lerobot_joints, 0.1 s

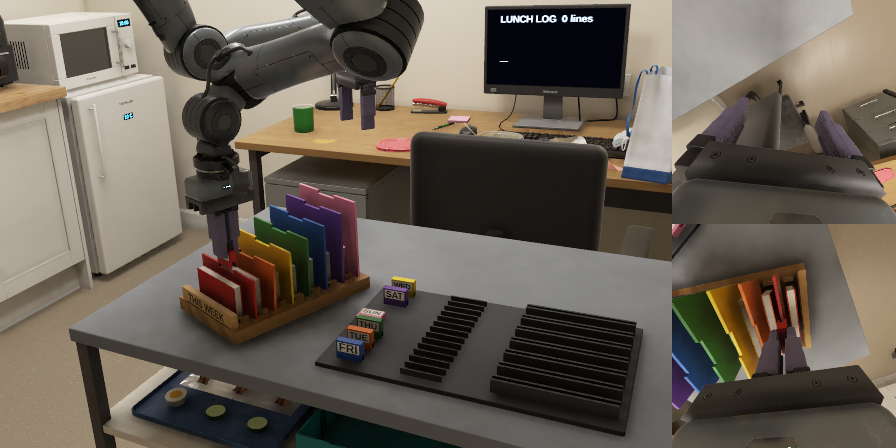R joints 51 5 -116 106 -74 -46 88, 143 -8 964, 1 0 -100, -96 -28 0, 11. L joints 23 4 11 75 0 -98 -11, 555 350 1048, 0 0 -100, 0 100 0, 94. Torso joints 690. Base. Camera -128 -1056 1410, 38 85 -36, 91 -42 -4
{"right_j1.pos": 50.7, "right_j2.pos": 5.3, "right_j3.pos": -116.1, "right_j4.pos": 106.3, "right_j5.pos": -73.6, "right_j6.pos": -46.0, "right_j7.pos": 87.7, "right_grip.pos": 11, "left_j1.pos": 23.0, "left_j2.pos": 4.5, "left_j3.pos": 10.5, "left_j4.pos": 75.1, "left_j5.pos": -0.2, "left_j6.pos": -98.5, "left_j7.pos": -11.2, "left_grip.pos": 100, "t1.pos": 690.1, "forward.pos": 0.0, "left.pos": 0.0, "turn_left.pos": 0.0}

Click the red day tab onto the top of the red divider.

{"right_j1.pos": 50.6, "right_j2.pos": 5.4, "right_j3.pos": -116.6, "right_j4.pos": 105.6, "right_j5.pos": -72.3, "right_j6.pos": -45.9, "right_j7.pos": 86.5, "right_grip.pos": 0, "left_j1.pos": 23.0, "left_j2.pos": 4.5, "left_j3.pos": 10.5, "left_j4.pos": 75.1, "left_j5.pos": -0.2, "left_j6.pos": -98.5, "left_j7.pos": -11.2, "left_grip.pos": 100, "t1.pos": 689.9, "forward.pos": 0.0, "left.pos": 0.0, "turn_left.pos": 0.0}
